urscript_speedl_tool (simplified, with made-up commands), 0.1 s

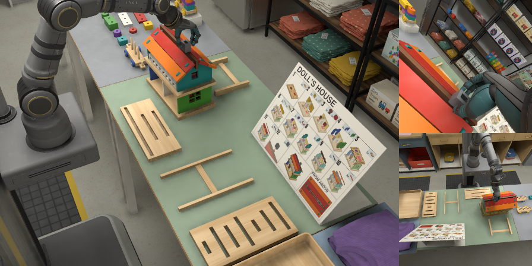R -43 840 1291, 0 100 2, 86 -1 51, 31, tips 12 18 105, 20 61 106, 5 61 106. Base. Camera 1103, 0 70 71, 100 0 0

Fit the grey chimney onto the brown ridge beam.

speedl(in_tool([0.003, -0.006, -0.098, 0.00, 0.00, 0.00]), a=5)
rq_move(158)
set_thumb([0.000, 0.000, 0.000])
set_index([0.000, 0.000, 0.000])
set_middle([0.000, 0.000, 0.000])
set_base([0.000, 0.000, 0.00])
